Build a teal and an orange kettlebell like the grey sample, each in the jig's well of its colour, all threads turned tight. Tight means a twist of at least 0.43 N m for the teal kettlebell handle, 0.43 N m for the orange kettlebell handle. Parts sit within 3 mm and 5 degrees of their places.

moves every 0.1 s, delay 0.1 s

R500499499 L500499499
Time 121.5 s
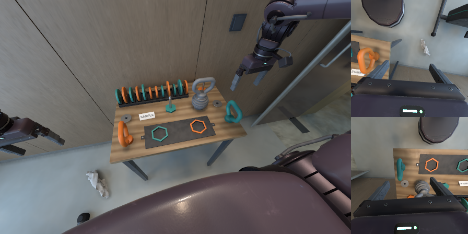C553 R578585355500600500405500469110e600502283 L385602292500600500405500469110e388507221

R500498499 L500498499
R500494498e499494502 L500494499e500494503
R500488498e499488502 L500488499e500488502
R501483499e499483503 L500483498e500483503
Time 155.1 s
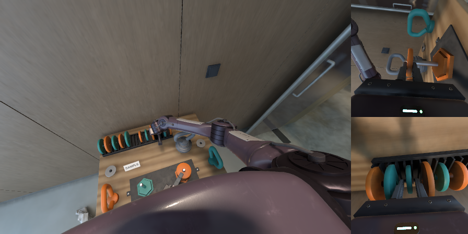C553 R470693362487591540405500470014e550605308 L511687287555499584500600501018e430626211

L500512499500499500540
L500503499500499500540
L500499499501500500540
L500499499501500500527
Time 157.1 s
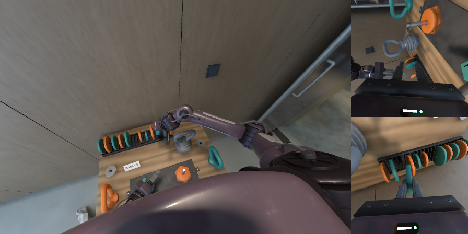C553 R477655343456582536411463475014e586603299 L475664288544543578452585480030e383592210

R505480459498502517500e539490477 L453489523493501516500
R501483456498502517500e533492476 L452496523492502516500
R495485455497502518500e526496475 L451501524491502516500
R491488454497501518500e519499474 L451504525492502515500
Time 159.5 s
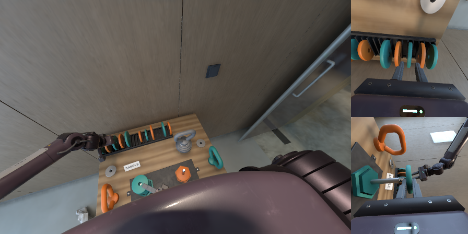C553 R461675272408501538499400500014e583622248 L398676331487591541404500470030e380581239

hold
hold
R502498500501500502500
hold
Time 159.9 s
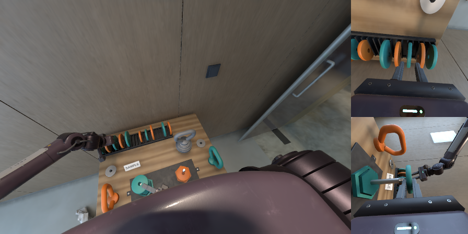C553 R461675272408501538499400500014e583622248 L398676331488591541404500470030e380581239

hold
L502498500
hold
R501498499 L502499500
hold
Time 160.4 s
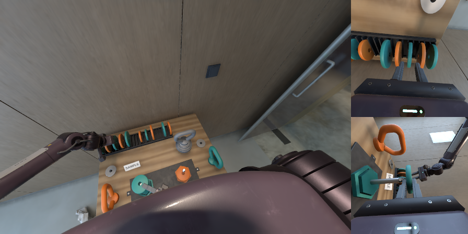C553 R461675272408500538500400500014e583622248 L399676332488591541404500470030e380581239

hold
R502501499e498501503 L500508503
R502503499500500501500e497502503 L499517507
R502503499 L499521509499499500500
R501502499 L498521510
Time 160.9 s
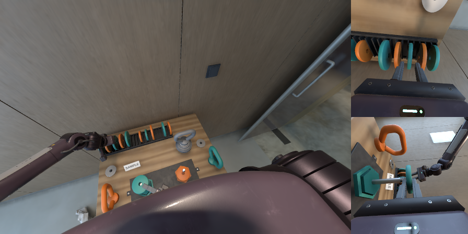C553 R461676272408500538500400500014e583623249 L398682335487591540405500470030e383585243

R501503499 L499519508
R501502499 L499515505
R502502499 L499511504
R502503499 L499508504
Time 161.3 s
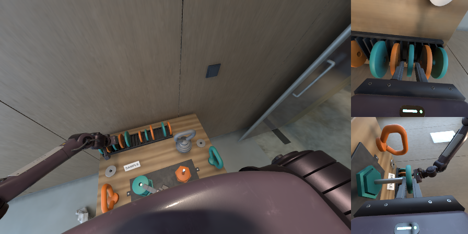C553 R461678271408500538500400500014e581623248 L397690338487591540405500470030e387588246

L501505502
hold
R501498500
hold
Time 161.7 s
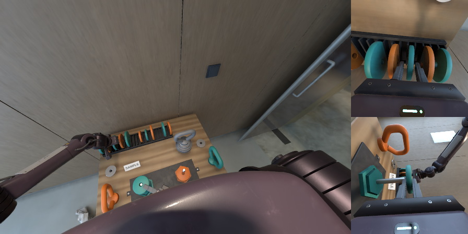C553 R461679272408500538500400500014e581623248 L397691339487591540405500470030e388589247

hold
hold
hold
R501497500
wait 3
R502511499500500501540 L501498499500500500470
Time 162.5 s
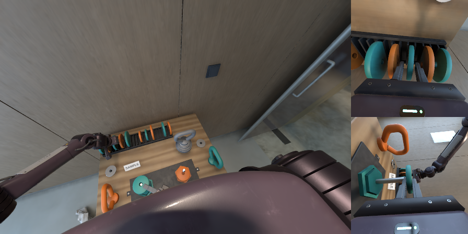C553 R461678272408500538500400500014e581623248 L397691339487591540405500470030e387589247

R502522499500500501540
R501525499500500500540
R500521500500500500540
R501512500500500501540
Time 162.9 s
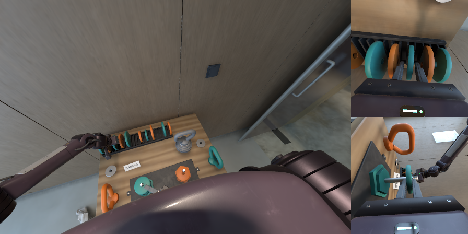C553 R461688272408501538499400501027e574625246 L397691339487591540405500470017e387589247

R501503500500500501540
R501499500500500501540
hold
hold
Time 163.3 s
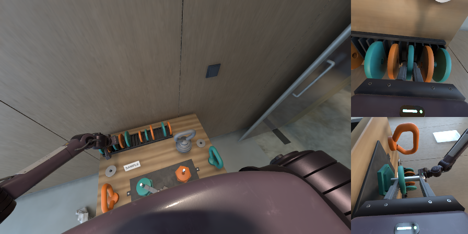C553 R461690272408500538500400501063e573626246 L397691339487591540405500470014e387589247

R501499500501500500500
hold
R503498499 L502497500
R513498495 L502486500e496492500
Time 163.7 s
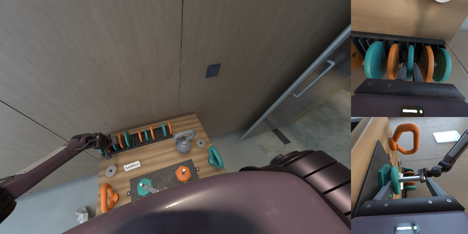C553 R461690272408500538500400500091e573626246 L397691339487591540405500470014e388589247

R523498491500501501460 L502472500e491486497
R528499488500500500460 L501460501502500500500
R525498489500499498460 L503456496503500498500
R516493500500498493500 L503455488506498492500
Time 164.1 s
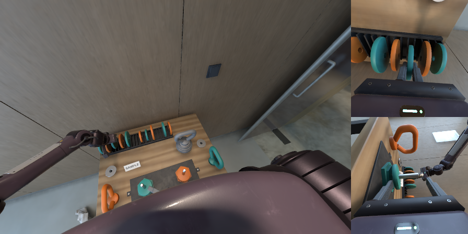C553 R471689268408501538499400500086e581623244 L397678337489591540405502470014e383583243

R505487514501496488460e528490527 L502458478508496487500
R498480526501495485460e529487537 L502465469509496486500
R496475532500494483473e527484539 L504469464510496485500
R495472536500494482500e523482539 L508472459509496485500
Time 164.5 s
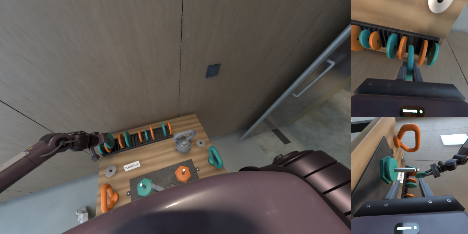C553 R471683276407518533480402499035e594617258 L398665327503587549409523466014e375573223

R496471538500494483500 L511474458509496485500
R496471539500494483500 L516476458509496485500
R496473539501494483500 L519478459509496485500
R496475540501494483500 L523479462509497484500
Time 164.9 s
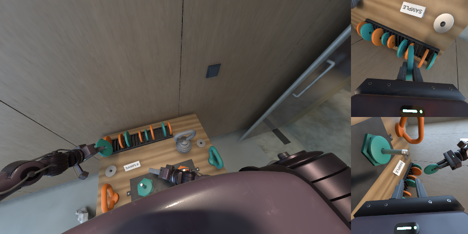C553 R468670294413543525455411496030e599610274 L403655309519577560419547465014e374559203

R497478540500494482500 L527481465509497484500
R499482539500494482500 L531483468510496485500
R501486538501494482500e480492538 L534486469510496485500
R504491537502495482500e475492538 L537490471509497485500
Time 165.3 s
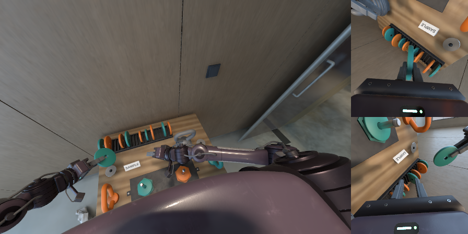C553 R467662311426564518433426490030e594606290 L415648294532562571435569469014e377549194

R506495538502495482500 L538495473509497485500
R509498538501495482500 L538501474510497484500
R511499539501496482500 L537507475510497484500
R514501540502496481500 L535514475509496485500
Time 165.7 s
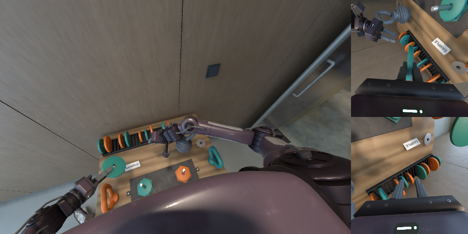C553 R470660331447584515415450482030e581602304 L433649281542541581457588478014e376556196

R516503541503496481500 L534521476509496485500
R517506541503496481500 L532527477510497485500e509562517
R517508541502496481500 L530530480510497485500
R516513539502496482500 L528532485510497485500
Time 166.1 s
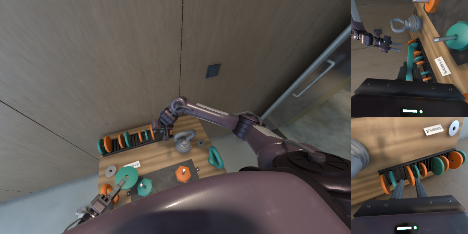C553 R477662350472595516406477475030e567596314 L447661271544520588480597489014e380582203

R515518534503496483500 L525533490509497485500
R511521525502497485500 L519526498508497487500
R507521515502498489500 L513516504506497491500e530533494
R504513506501499494500 L506507504
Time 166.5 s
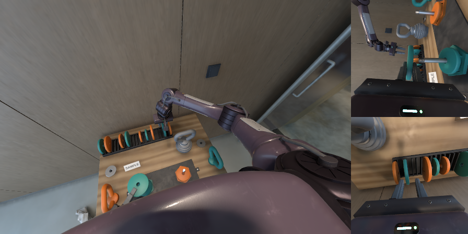C553 R481670361491598517404497471030e553592317 L455673269543503590497600498014e395604202

L502501501502500498500
R501499499 L501498500502500499500
hold
hold
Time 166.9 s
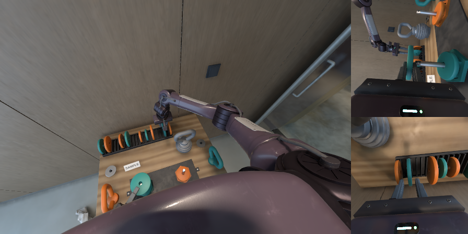C553 R481672362495598518405500470030e552592318 L455674269542501591500600499014e396606201

L501497500501500500500
hold
hold
R501509501 L501500497502500499500
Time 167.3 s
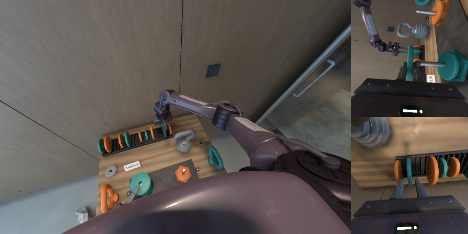C553 R481673362495598518405500470030e552592318 L455674270542501591500600499014e396605201

R500519503501500501500 L501503496e508505494
R500524504 L501503497e508505493
R500523504 L501502499e506504495
R500520503 L502501500e505504496
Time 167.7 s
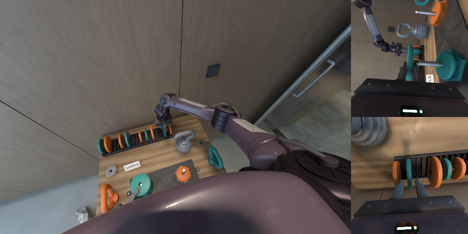C553 R481681364494598519405500470030e549594316 L455676269542500591500600500014e398607199

R500516502 L501501500e505504496
R500513502 L501502499e506504496
R501511501 L502502499e506504497
R501505500 L501500500502500500500e504503498
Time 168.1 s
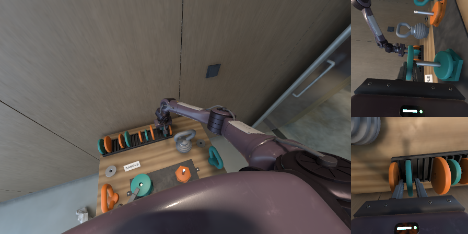C553 R480689366494598519405500470030e546596315 L455679269542500591500600500014e400608197

hold
hold
hold
R501499499500500500470 L502510499501500500540
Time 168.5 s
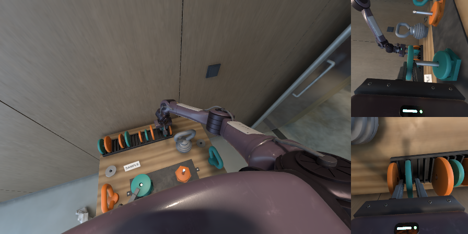C553 R480690366494598519405500470030e545596315 L455679269542500591500600500014e401608197

L502521499
L502523500
R502499499 L501519500501499499540
L501511499501499499540e516509496
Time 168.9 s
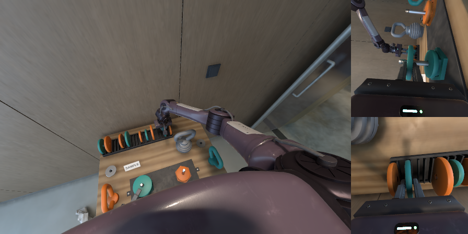C553 R480690366494598519405500470014e545596315 L455689269542500591500600500023e410615197

L501503500501500500535e506503497
hold
hold
hold
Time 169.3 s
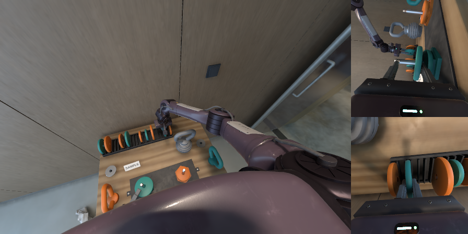C553 R480689366494598519405500470014e545596315 L455690269542500591500600500059e412615196

R502497499 L500498498
R501486499 L496498489
R501472499 L491498478
R499460499501500502500e512488509 L489498470e504494482
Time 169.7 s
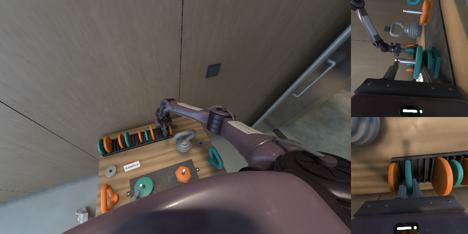C553 R481685365494598518405500470014e547595314 L453690264542499591500600501059e412615192

R499454495501501505500 L489498469500500501471e501491480
R496455485500503511500 L488496472497501505500e484483487
R494459475500504516500 L486492479495502510500
R493467467499504517500 L484484488493502514500
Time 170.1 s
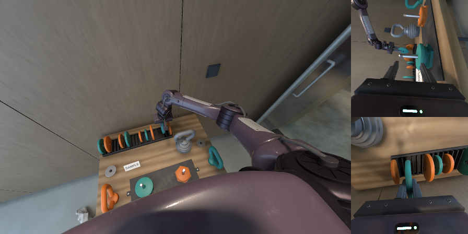C553 R479668360480596518405486474014e561594317 L447688254543506590492600497058e405607188

R492471462499504518500 L482475495492502515500
R492475457499504518500 L481468503491502516500
R494478454499504518500 L482465511491502516500
R495481453499504518500e538508476 L485466519492502516500
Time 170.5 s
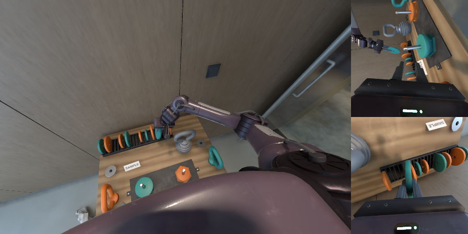C553 R475658339454587519411458481014e579599308 L438673256540531586465592483030e384584191

R497484454500504518500e538505475 L487470526492503516500
R498486457500503519500e537503472 L490477535491503515500
R499489459499503519500e535501470 L492484542491503515500
R500492461499504518500e531499470 L494491546491504516500
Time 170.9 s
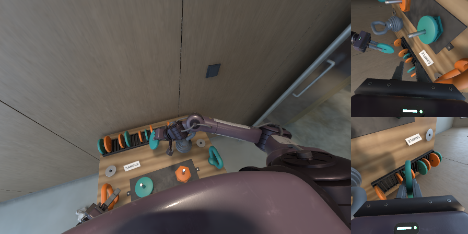C553 R474653321434572521425435486014e595601296 L432665273534551579443578473030e376565196

R501495462499504518500 L495497548491504516500
R501498463499504519500 L495500550491504515500
R500501462499504519500 L494501550491504515500
R500505461499504518500 L493501548490504516500
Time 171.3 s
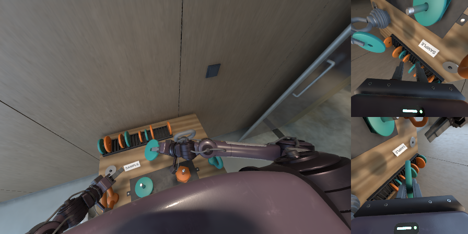C553 R473655304419552525444417492014e604601282 L430665296524569569425558468030e376568200

R498507460499505518500 L493502546490504516500
R497511459499505519500 L492502545490504516500
R495513458499504519500 L491502545490504515500e507533541
R493516458499504518500 L491503543490504515500e510530548
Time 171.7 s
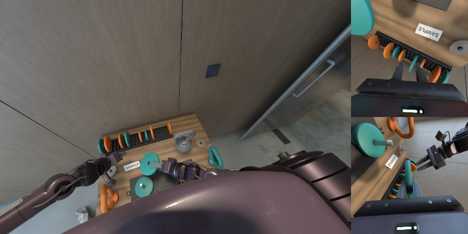C553 R472660289410533530465406496014e604608268 L426666314512580558413537466030e378582214

R491517460499505518500 L491505542490504516500e514528553
R487521463499505518500 L491508540490504516500
R483522469499504518500 L491510537490504515500
R482519481500503515500 L492513529492503513500
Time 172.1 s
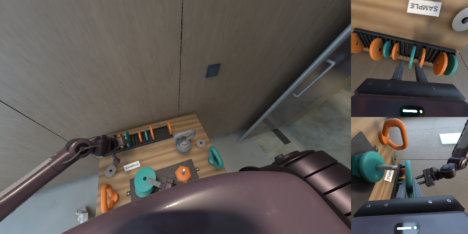C553 R465671272407507537493400500014e592618253 L421670334493589544405508469030e385592236

R483514492500502510500 L494515519494502510500
R490506498500501506500 L497510508496501506500
hold
hold
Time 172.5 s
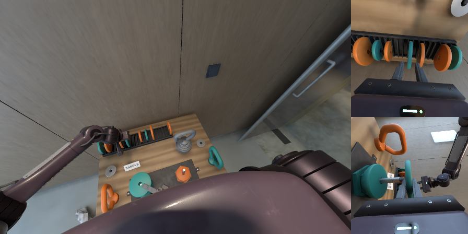C553 R461675272408502539498400501014e584622248 L420674338487591540405500470030e390595244

hold
L502499499
hold
R500497500 L501500500
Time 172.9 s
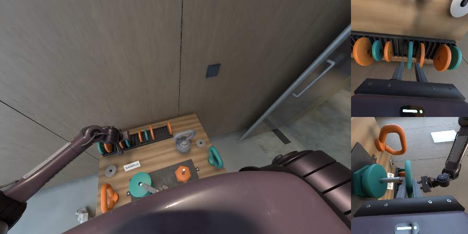C553 R461675272408502539498400501014e584622249 L420674338487591540405500470030e390595245

hold
hold
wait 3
L500499499
hold
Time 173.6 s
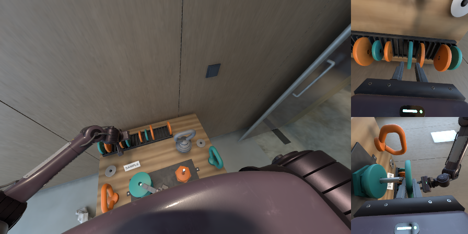C553 R461675272408502539498400501014e584622249 L420674338487591540405500470030e390595245

L501499499
hold
R501498499501500502500 L501504501
R502500498501500503500 L499512505501500500500
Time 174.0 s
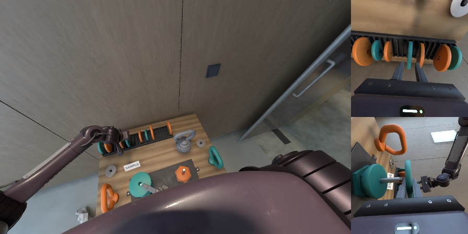C553 R461675272408501539499400500014e583622249 L420675338487591540405500470030e390595245

R502501498501500503500 L498519508
R501501499 L497522509
R500501500501500502500 L498521509
R501502500 L498517507
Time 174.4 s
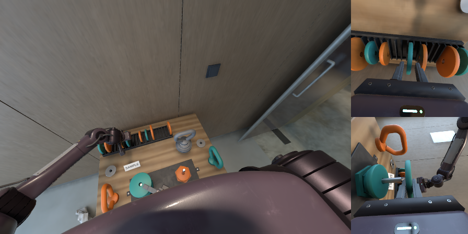C553 R461677271408500539500400500014e582623248 L418685343488591540405500470030e394598248

R501501499 L500513506
R501501499 L499510504e506500508
R501501499 L500507503
R501499499
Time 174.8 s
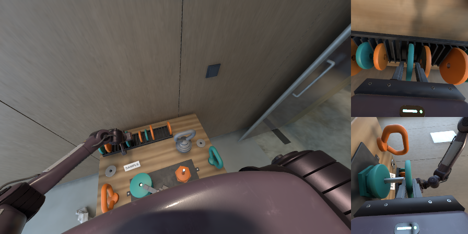C553 R461679271408500539500400500014e581623248 L417690345487590541405500470030e396599250

hold
hold
hold
R501510499501500502512 L501499499500500500470
R501521500 L501499499
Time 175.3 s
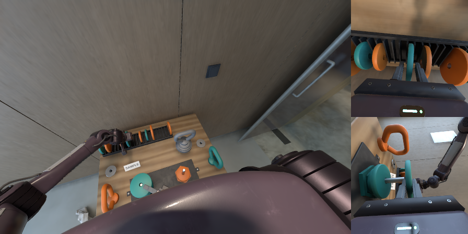C553 R461681271408500539500400500014e579624247 L417690345487591541405500470030e396599250

R501523500
R500519499500500502516
R501511499
hold
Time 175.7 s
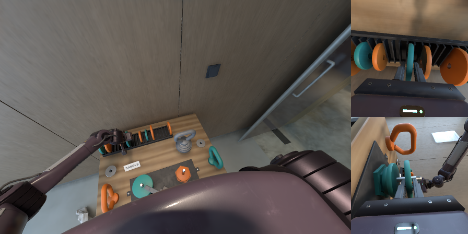C553 R461690271408499539501400500030e572626245 L417690345488591541405500470014e396599251

hold
R503500499501500501500 L501497499
R512500495e506500502 L501486499
R524500490 L501474499
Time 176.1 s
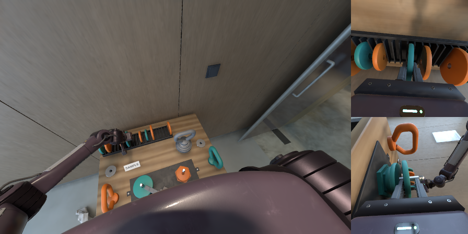C553 R462689271408500539501400500030e574625246 L418689344488591539404500470014e397599250

R534500486 L501464502
R534498485 L502462498502500501500
R525495491501499498500 L505468495504499497500
R516492498500497494500 L507477491507497491500
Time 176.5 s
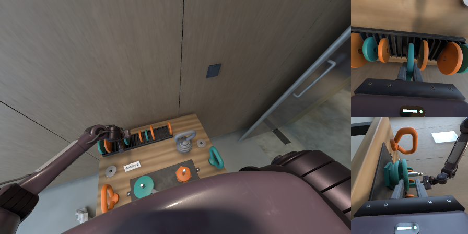C553 R473689266408499538501400500030e583622244 L418678343489591540405501470014e392596247

R508483512500495489500 L509481483508497487500e483493472
R504473522500493486500 L511478476508497486500e481490465
R503466526500492484500 L513476470509496486500e481487459
R503464528500492483500 L516475465509496486500e482482457
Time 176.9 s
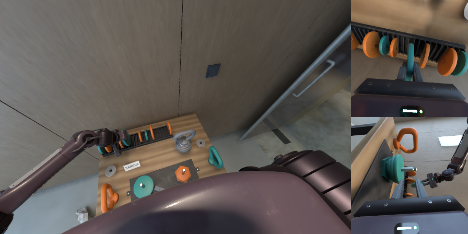C553 R476680273406516531483402499030e599613259 L422670335504587550409523467014e384592231

R503462530499491484500 L517474462508496486500
R502462533499491484500 L517475461508496485500
R502464535500491483500 L516477460509496485500
R502467537500492483500 L515478460509496486500
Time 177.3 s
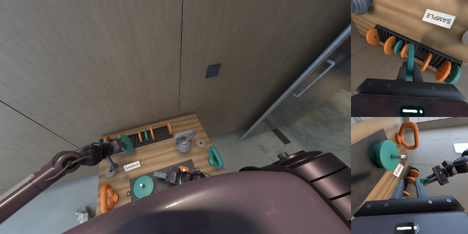C553 R477662290412544517455411495030e608601275 L429660316521576562420550465014e377581212

R502472538500493484500 L514480459508497486500
R502476539500493485500e492484537 L514482459508497485500
R503482540500493485500 L514485461509496485500
R503486542500494484500 L515490461509496485500
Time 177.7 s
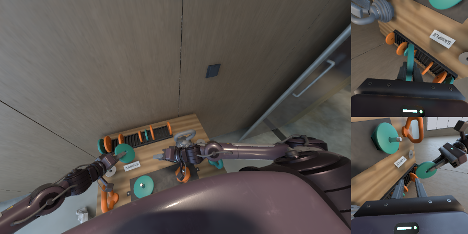C553 R478652307423564508436424489030e606594291 L435653299533562571436570468014e375565200

R505493546501495483500 L514495462509497486500
R506498550501495482500 L513499463509497486500
R507503552501495481500 L513504465510496485500
R509508551501496481500 L514509467510496485500
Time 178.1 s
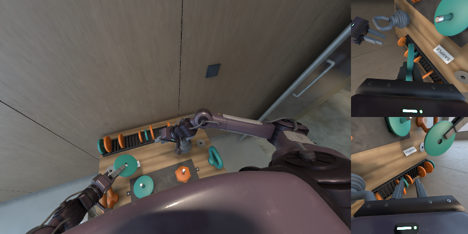C553 R480650330443582505419444483030e592592305 L441654282540544580454586476014e376564197

R512512549502496481500e460489531 L515514469509497486500
R513514548502496481500e460486528 L516517471509497486500
R514517547503497481500 L517520475510497486500
R514521544503497481500 L518521480510497485500
